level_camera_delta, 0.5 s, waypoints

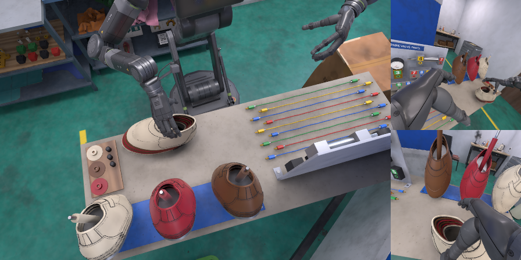R -87 813 384, 39 92 3, 8 0 -100, 96, tips 15 -22 118, 21 116 119, 4 117 120, -12 117 116, -28 114 95. L 362 614 568, -84 53 -9, -7 7 100, 96, tips 16 12 123, 21 -102 125, 3 -106 126, -13 -107 122, -27 -102 104. Base. Camera 993, -2 92 38, 100 2 0

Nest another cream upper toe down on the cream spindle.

R504552501501499499500t500500500m500501500r500500500l500500500 L500500500t500499500i500497499m500500500r500501500l499497498 B500500500
